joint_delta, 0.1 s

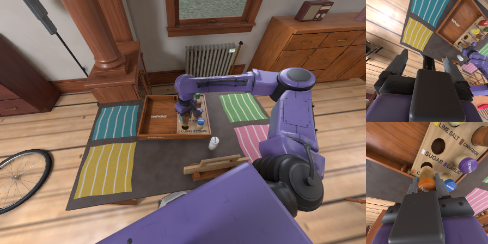R joints 105 55 72 115 -56 -97 72, 457 -205 129, 0 -1 -100, 26 -97 1, 39. L joints 144 -3 25 27 59 -162 88, 536 149 541, 0 0 -100, 0 -100 0, 94. Torso joints 735. Base. Head -25 55. Camera 116 -31 640, 52 -24 -82, -42 -91 0

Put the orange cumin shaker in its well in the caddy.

R468499503497467520495495 L500500500499501498502500 B500500500 E500500
